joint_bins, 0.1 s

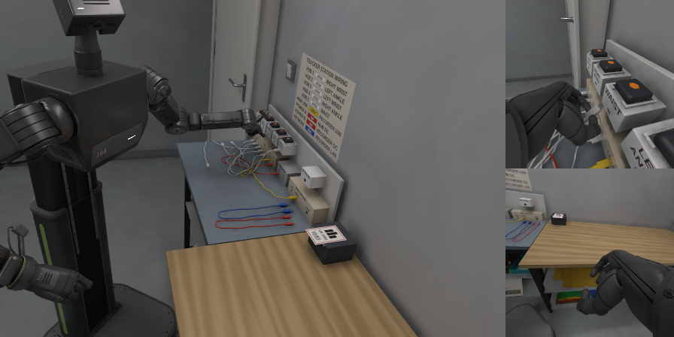R joints -53 41 45 131 95 -64 -9, 269 -316 181, -13 51 -85, 97 26 0, 14, tips 14 20 90, 14 58 91, 6 36 62, -8 34 55, -18 33 50. L joints -19 42 42 82 0 -69 123, 262 774 123, 48 45 -75, 73 -68 6, 3, tips 16 -28 90, 15 -48 92, 5 -39 53, -8 -37 46, -18 -36 42. Torso joints 781. Base. Camera 802 -714 843, -31 81 -49, 91 41 10

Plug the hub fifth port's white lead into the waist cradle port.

128 128 128 128 128 128 128 45 128 128 128 128 128 128 128 128 128 128 128 128 128 128 128 126 128 129 127 131 133 124 0 128 128 128 128 128 128 128 128 128 128 128 128 128 128 128 128 128 128 128
